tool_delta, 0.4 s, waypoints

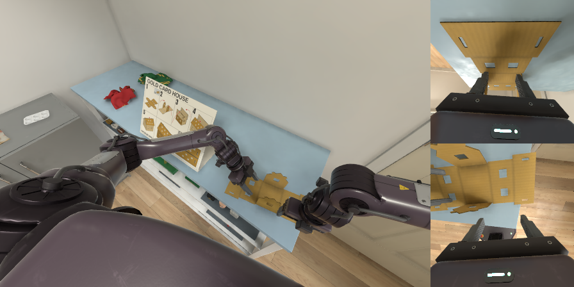R 256 574 137, 3 99 11, 90 2 -44, 81. L 155 639 285, 56 77 -29, 51 -5 86, 60. Base. Camera 1472, 0 78 62, 100 0 0

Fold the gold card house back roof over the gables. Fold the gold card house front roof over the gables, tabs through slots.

R512543522505500501479 L518502467512524551499 B500500500
